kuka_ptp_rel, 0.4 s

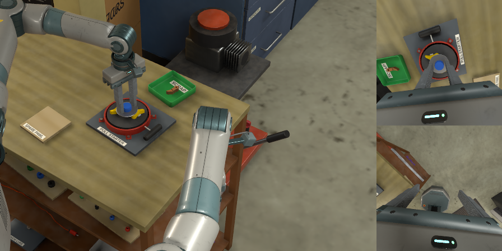R joints 107 13 -88 85 -74 97 -106, 602 11 262, 0 0 -100, 0 -100 0, 128. L joints -26 92 22 113 91 -86 -31, 433 562 75, 0 0 -100, -82 -57 1, 40. Torso joints 682. Base. Camera 436 -829 1382, 10 70 -71, 99 -13 1

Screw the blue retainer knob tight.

L: PTP_REL {A1 1.74, A2 -0.14, A3 -1.51, A4 0.10, A5 -0.16, A6 -0.04, A7 43.91}
L: GRIP(40.2)
